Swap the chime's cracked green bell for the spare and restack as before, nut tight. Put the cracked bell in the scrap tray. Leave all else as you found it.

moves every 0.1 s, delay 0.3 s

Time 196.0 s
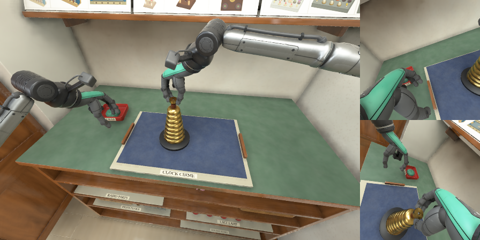C543 R495569346500600498432502573019t513530624i524565626m506564624r490540562l479540556e589521288 L440584344530595501506500400059t515490624i524416626m506416625r490460566l479461559e393575246

R499500497500561499500t502512496i499492497m500496498r500500499l500500499
R500500497500561499500t500504499i500498499m500499499r500500501l500500501
R500500497500550499500t500499500i500501500m500501500e446505508
R500500497500510499500i500502500m500502500
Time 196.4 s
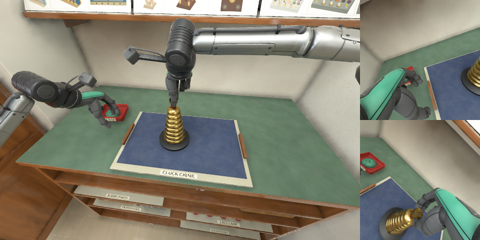C543 R496569346500600498504502600019t514529624i524564626m506563625r490540559l479540553e577513290 L440584344530595501506500400059t515490624i524416626m506416625r490460566l479461559e393576246

R500500498499468500500t501499500i500503500m500502500
R501501498499445500500t501498500i500503500m500503500e544508496
R501501499499440501500t500495500i499506500m500505500r500500501l500500501
R500501498500439501500t501496500i499504500m500505500r500500503l501499502
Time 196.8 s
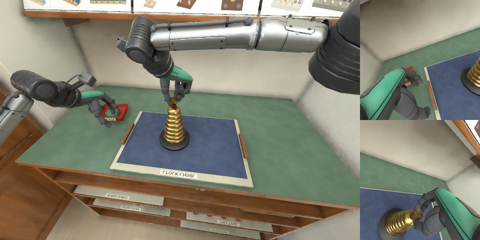C543 R496569346500600499558501581023t513527624i524566626m506565625r490540560l479540554e562511292 L440584343530595501506500400059t515490624i524416626m506416625r490460566l479461559e393575246

R500502498500439501500t501498500m500503500r500500504l501499503e535524495
R500501499500442501500i500499499
R500500500500445501500t500502500i500497499m500499500r500500504l500500503
R500500499500447502500t500505500i500494500m500496500
